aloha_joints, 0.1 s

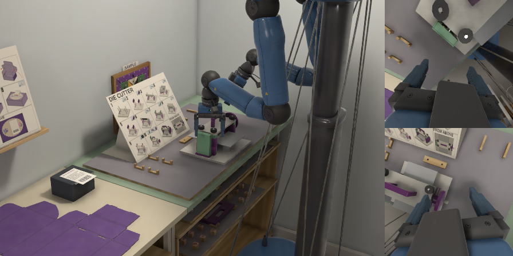R joints -2 -24 128 14 -77 -28, 383 -152 195, 43 25 -87, 50 -86 0, 94. L joints -14 -20 124 0 -104 -46, 299 162 158, 0 0 -100, -87 -50 0, 94. Torso joints 831. Base. Camera -625 1845 1001, 47 -79 -39, -86 -52 1
[-0.243, -0.357, 2.168, -0.002, -1.810, -0.805, 1.00, -0.036, -0.410, 2.226, 0.244, -1.352, -0.489, 1.00, 0.831, 0.000, 0.000, 0.000]

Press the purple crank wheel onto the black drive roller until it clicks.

done
